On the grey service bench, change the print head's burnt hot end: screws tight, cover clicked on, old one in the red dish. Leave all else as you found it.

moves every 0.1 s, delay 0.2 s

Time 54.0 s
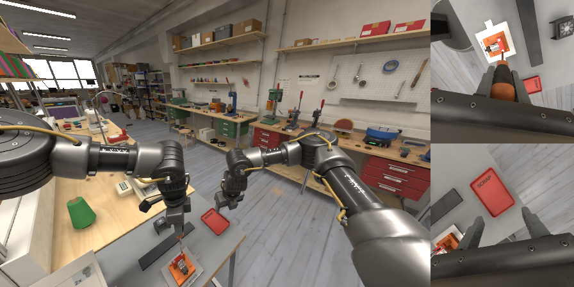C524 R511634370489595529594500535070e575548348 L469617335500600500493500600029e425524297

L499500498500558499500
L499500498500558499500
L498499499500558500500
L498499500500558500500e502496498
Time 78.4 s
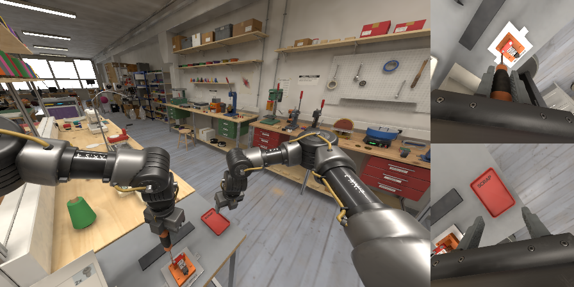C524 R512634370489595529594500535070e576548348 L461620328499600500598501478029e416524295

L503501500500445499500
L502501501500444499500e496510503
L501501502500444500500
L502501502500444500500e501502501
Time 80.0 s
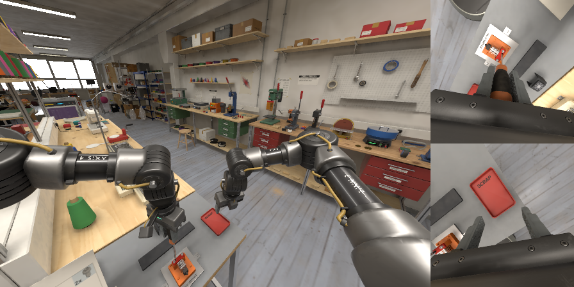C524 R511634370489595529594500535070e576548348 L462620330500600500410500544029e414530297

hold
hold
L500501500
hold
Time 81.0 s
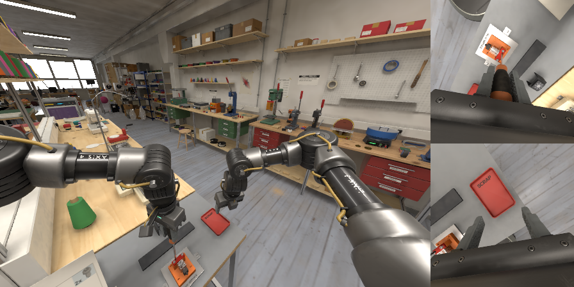C524 R511635370489595529594500535070e576548347 L462619330500600499410500544029e415528296

R498497497499502501487 L497482498510534492500
R488486487493510506500 L496483497512543490500e462488481
R477472476487519512500 L495482496513544491500e462489479
R472464470484524515500 L496482496515544492500e462493478
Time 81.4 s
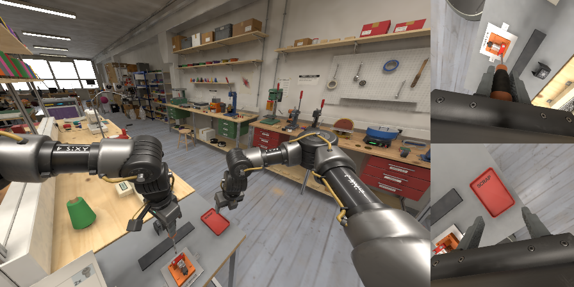C524 R511634370489595529594501534070e575548347 L462611330506600506424501565029e408523293

R472464469483525515500 L498482496517544493500e462497478
R472463469482525515500 L498481497520544494500e463499477
R471463470481525515500 L497481497522542495500
R471464470480524514500 L496482497523541497500
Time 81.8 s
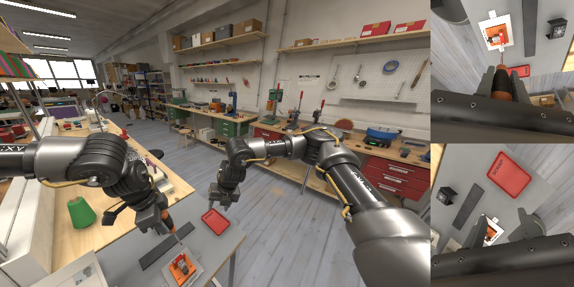C524 R501621359477596515597523502057e576543347 L461604328525595516477489597029e393520284

R471463470479524512500 L496482497525540498500
R471462470477523510500e498493499 L496481497528539499500
R472462469476523509500e497493499 L497481496529538499500
R472463470476522508500 L497481496530537500500
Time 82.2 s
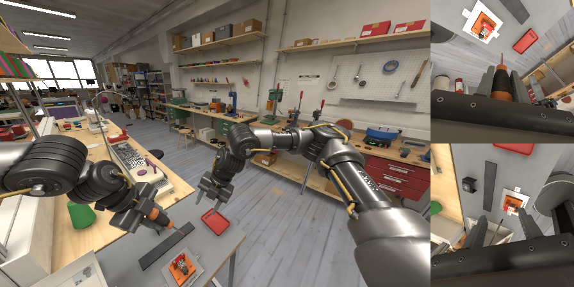C524 R489606347460592500585536461057e577541346 L459597327543586526532458585029e379522275

R472463470475521508500 L497482496529533500500e475512477
R471462470474522508500 L497488498519521500500
R474464473476520507500 L499495499508509500500
R484476483484513505500
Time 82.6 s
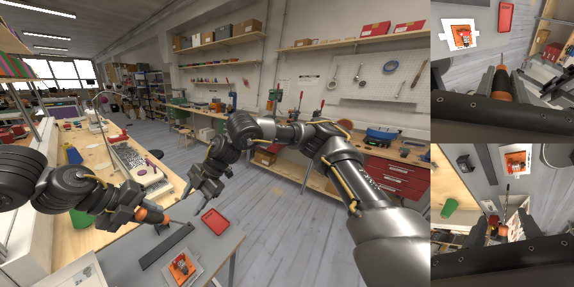C524 R477590335447583485562526426057e575539346 L458589326560573533564432535029e367527266

hold
R500499499
hold
hold
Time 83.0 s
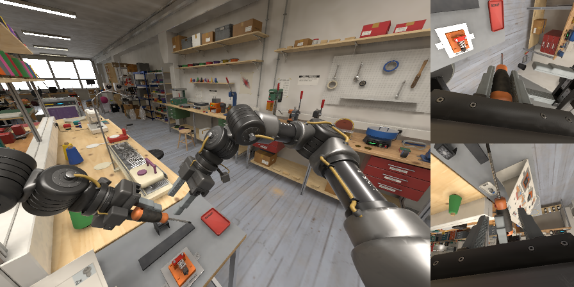C524 R470580327438575478545511411057e574540346 L458587326563570533566429524029e365527264

R490512497500500500486
R481523495
R478527494
R481522494
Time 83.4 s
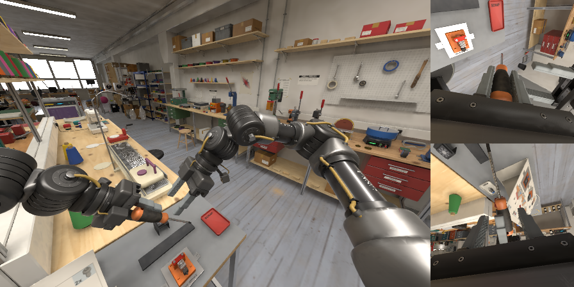C524 R468582327437575477545511411053e573541347 L458587326563571533567429524029e365527264

R487516495
R492509497
R497504498e497498500
Re500498500
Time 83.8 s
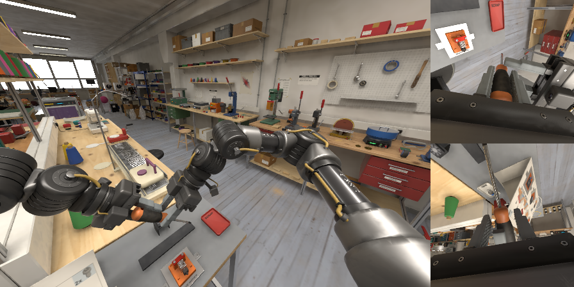C524 R461591325438575477545510411043e565546349 L458587325563571533566429525029e365527264

L500500500
R500500500500500500460
R500500500500500500460
R500500500500500500460
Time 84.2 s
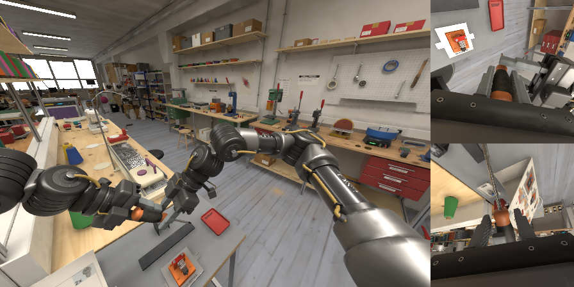C524 R460592324437575477545511411043e564547349 L458587326563571533567429525029e365527264

R500500499500500500466
hold
R500500500
hold
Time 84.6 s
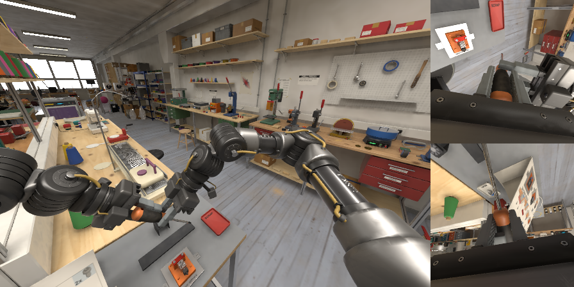C524 R460592324437575477545511411026e564547349 L458588326563571533566429525029e365527264

R500500500
hold
hold
L500500499500500500513
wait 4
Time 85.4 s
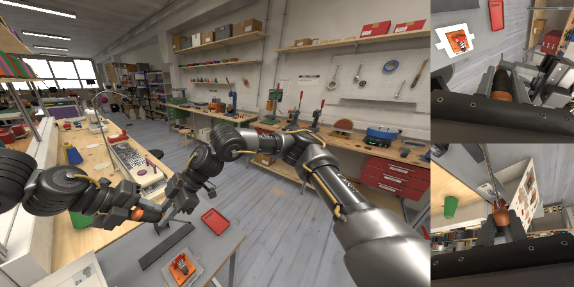C524 R460592324437575477545511411026e564547349 L458588325562571533567430525031e365527264

hold
L501500499500499500500
L502500497501498501500
L503500494502497501500
L503500493503497501500
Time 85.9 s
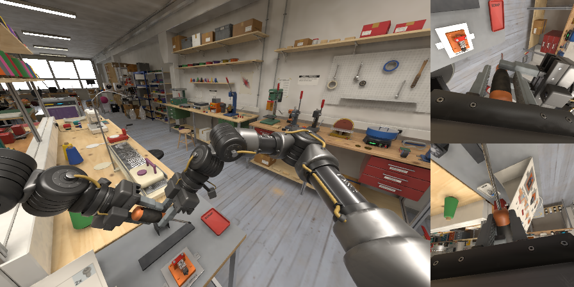C524 R460593324437575477545511411026e564547349 L458588325562571533566429525042e365527264

L502500495
L501500498501499500500
hold
L500500500
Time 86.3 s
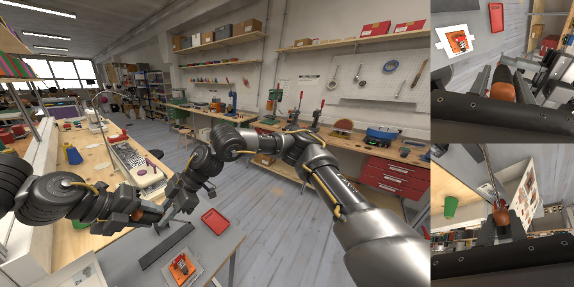C524 R460592324437575477545511411026e564547349 L459588323560570538566430525042e365526263

L500499500500500500460
L500499499500500500460
L500500499500500500460
L500500499500500500462
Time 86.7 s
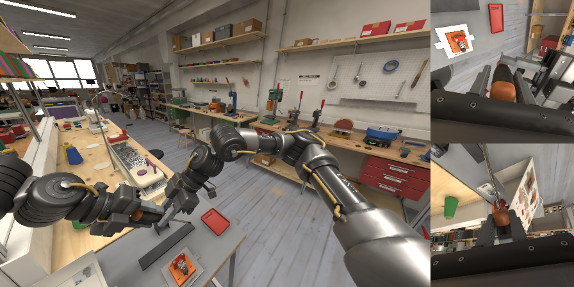C524 R460593324437575477545511411026e564547349 L459588323560570538566429525042e365526263

hold
hold
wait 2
R500500500500500500534
hold
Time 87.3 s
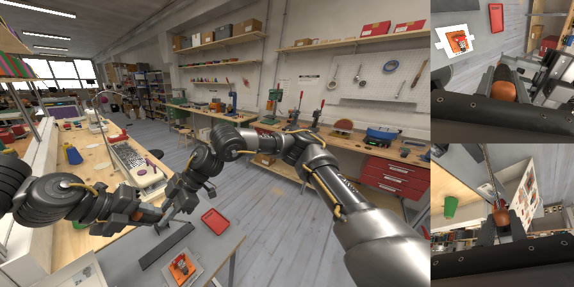C524 R460592324437575477545511411026e564547349 L459588323560570538566429525029e365526263

hold
hold
hold
hold
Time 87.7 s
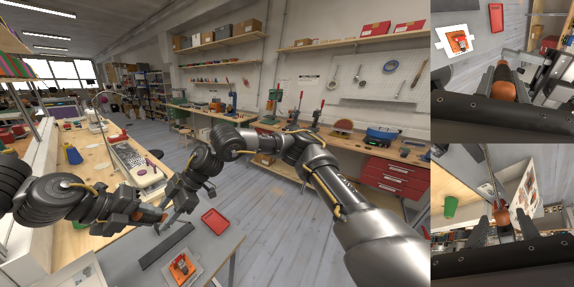C524 R460592324437575477545511411058e564547349 L459588323560570538566429525029e365526263

R508492502501500500500
R521478508
R532480516506495498510 L502504501504508507500
R537499523515487496500 L504511502509523519500
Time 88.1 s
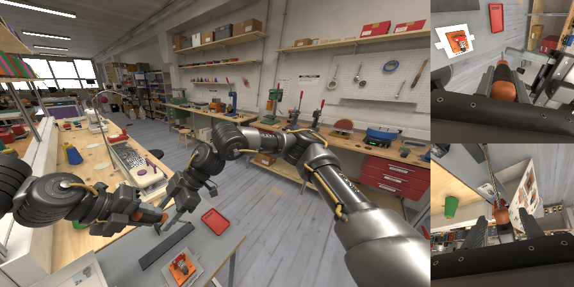C524 R462590325438575478545511411060e565546349 L459588323560570538566429525029e365526263

R535520528521481494500 L505515504513534527500
R532532531524479493500e509492497 L503517506514538529500e536475522
R529536531524479492500 L502518506513540528500e539475522
R529536530524478491500 L502517504511542527500e542478522
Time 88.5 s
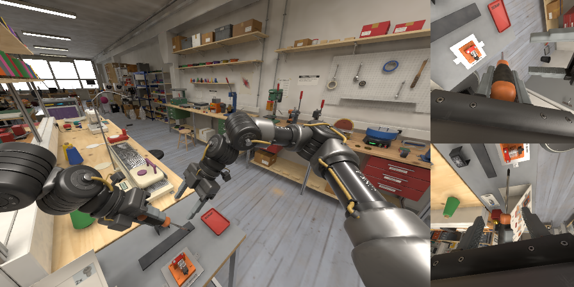C524 R476592335446583484562526426070e574541347 L460592324551581529586450489029e371522269

R529536529524477490500 L502516503509544525500e544481521
R530535529523477490500 L502516503507544524500e546483519
R530535530521476489500 L503516504504545522500e548485518
R530536530520475487500 L503516504502547520500e552488518
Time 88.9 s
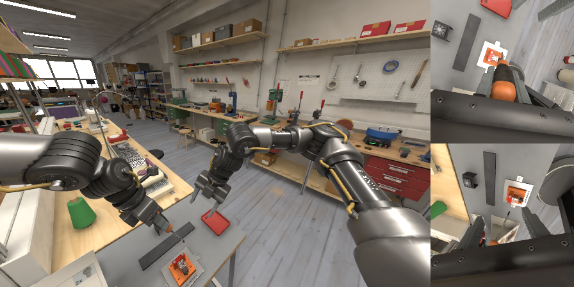C524 R488607347460592499585536461070e577540346 L461600326533593517573486433029e389513277

R529535530518476486500 L502516505499547518500
R529535529518476485500 L501517504498547518500
R529534529518476484500 L501519503498538514500
R529534529518475484500 L501522501498524509500
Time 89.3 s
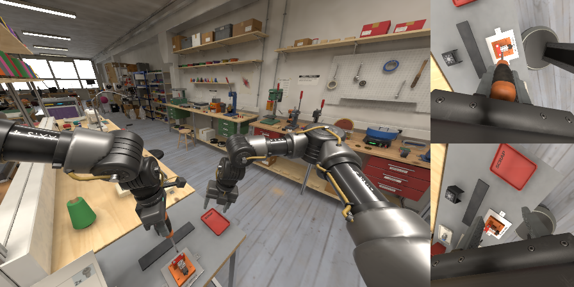C524 R501622359476596513597524502070e577543346 L462607328511599503516501401029e410508284

R522526523514480488500 L500520500499511504500
R510514512507490493500 L499515500
L499508500
L499503499
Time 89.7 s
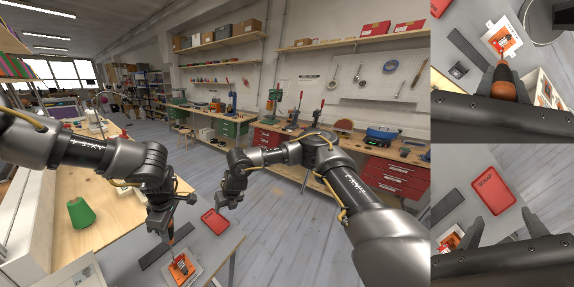C524 R511635370488595528594501535070e576548347 L462615328500600499485499401029e424510289

L500501499
hold
hold
hold
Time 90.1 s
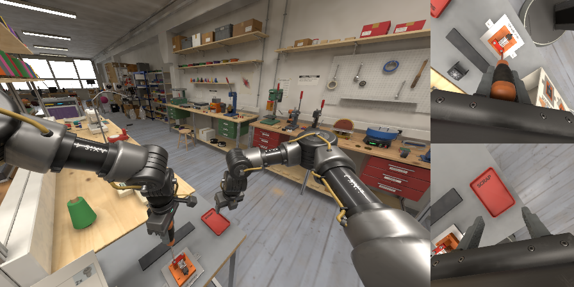C524 R512635370489595529594500535070e576548348 L462617329500600500485500401029e424512290

hold
hold
hold
L500499499
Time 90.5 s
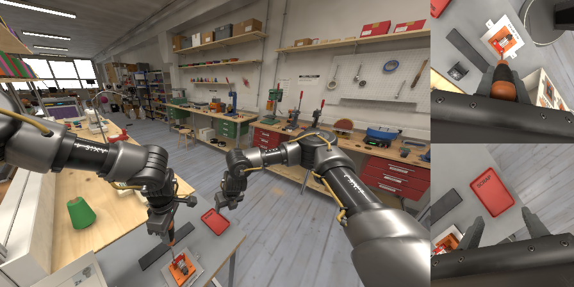C524 R512635370489595529594500535070e575548347 L462617329500600499485499401029e424512290

L500499499
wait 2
L499500501500501500500
L498502502
L499504501
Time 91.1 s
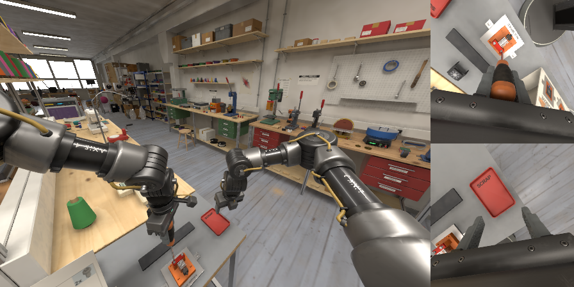C524 R511635370489595529594500535070e575548348 L462617328500600499485499401029e424512290

L500505500
L500505500
L500506500500496500500e496508504
L500504500501477500500e490513506
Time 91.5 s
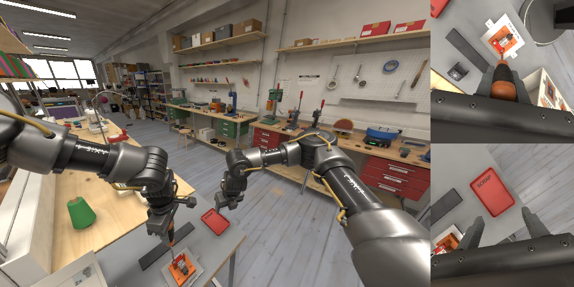C524 R511635370489595529594500535070e575548348 L461618329500600499484499401029e424513291

L500502499500456500500
L499502499500445500500
L499502499500442500500
L499502499500441500500
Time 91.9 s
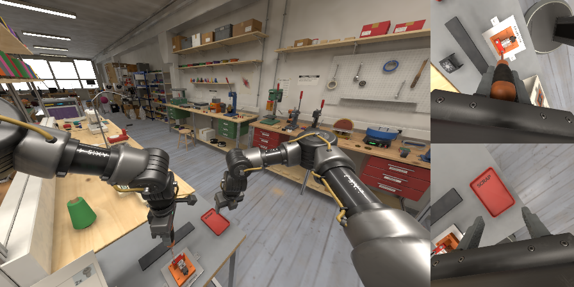C524 R511635370489595529594500535070e575548348 L461620329499600500515500401029e421517293

L499502499500442500500
L500501499500442500500
L500501499500445500500e495510503
L499501500499465500500
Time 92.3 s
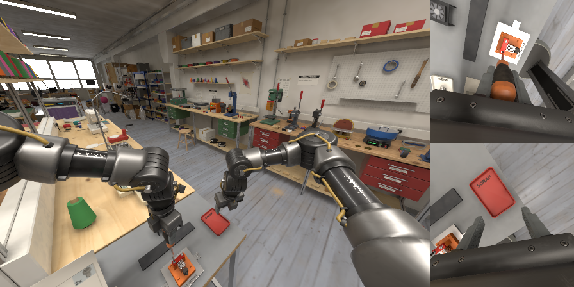C524 R511635370489595529594500535070e575548348 L462620329500600500583500444029e417523295

L499501500499487500500
hold
hold
L500501499500478500500
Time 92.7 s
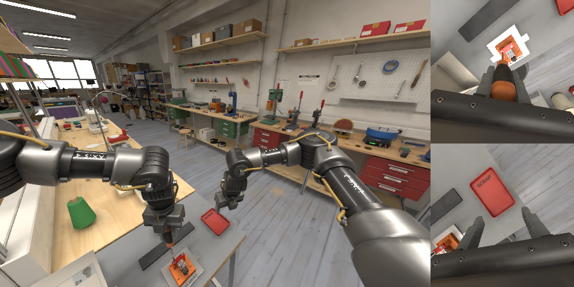C524 R511635370489595529594500535070e575548348 L462620329500600500600500493029e415525295

L500502499500456500500
L500502500500447500500
L500502500499446500500
L500502500499445500500e500503501
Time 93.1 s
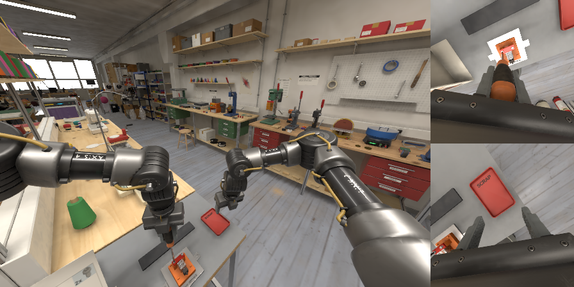C524 R511635370489595529594500535070e575548348 L462620329500600500597500523029e414527296

L500502500500445500500
L500502500500445501500e501502501
L500502500500446500500e503498500
L500502500500445500500
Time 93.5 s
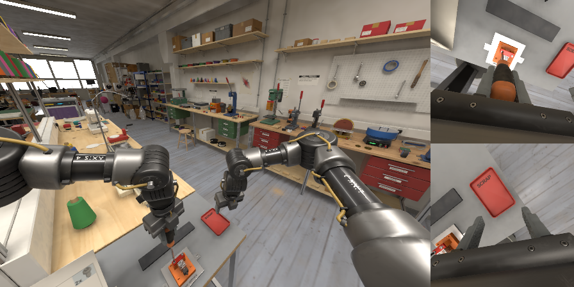C524 R511635370489595529594500535070e575548348 L462620329500600500553500585029e413530297

L500502500500446500500e502501501
L500502500499446500500e501500500
L499502500499445500500e501501501
L500502500500445500500e501500500
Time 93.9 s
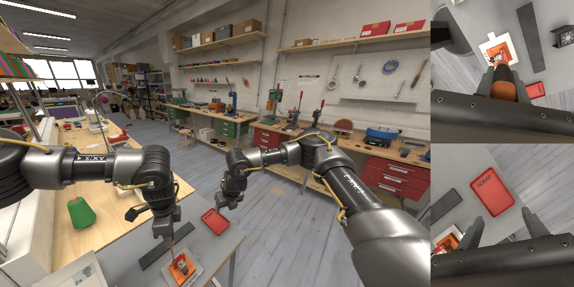C524 R511635370489595529594500535070e575548348 L462620329500600500478500598029e413530297

L499502500500449500500
L500502500500468500500
L499502500500487500500
hold
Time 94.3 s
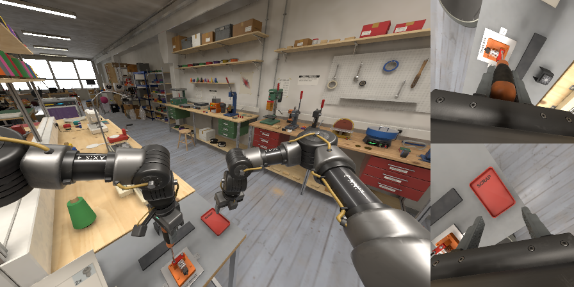C524 R511635370489595529594500535070e575548348 L462619329500600500421500561029e414530297

hold
hold
L500498500
L500494500499504500500
L500494500499523500500e504489497
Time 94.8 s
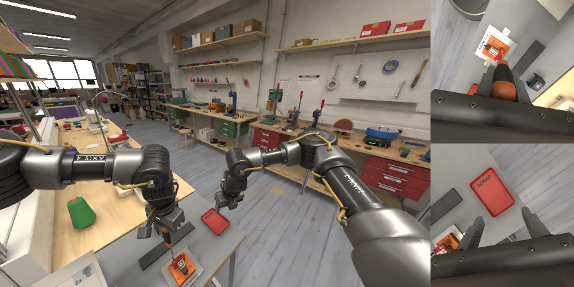C524 R511634370489595529594500535070e575548348 L462619329500600500410500545029e413530297

L500497499500544500500e505486496
L501499499501555500500
L501499499500558500500
L500500499500558500500
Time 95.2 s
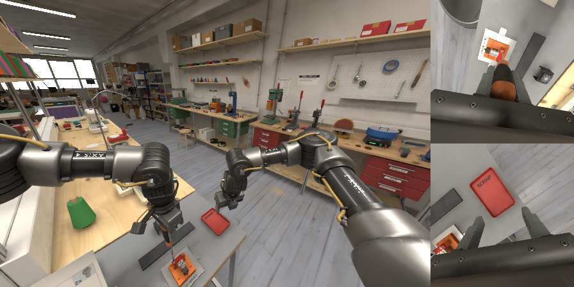C524 R512635370489595529594500535070e575548347 L462618329500600499429500570029e415527296

L499500500500557500500e506487496
R500500500 L500500500500558500500
L500499499500558500500
L500499498500557500500e508487495
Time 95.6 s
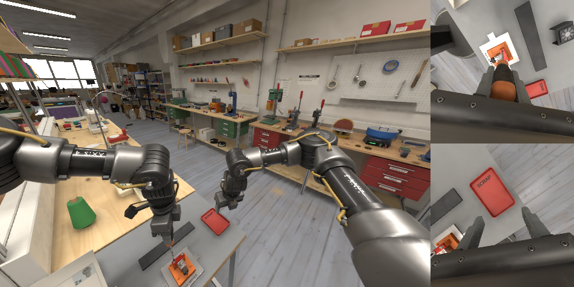C524 R511635370489595529594500535070e575548348 L462618329500600500493500600029e417523295

L499499499500557500500
L499500500500558500500
L500500500500557499500e509488495
L500500500500557499500
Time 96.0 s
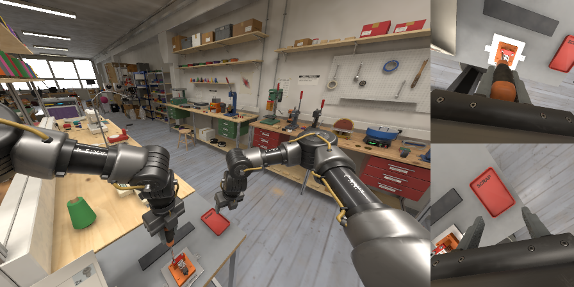C524 R512635370489595529594500535070e575548348 L462618329499600500569500573029e420517293

L499499500500557500500
L499499499500558500500e504496498
L500499500500558500500e499501500
L500500500500558500500
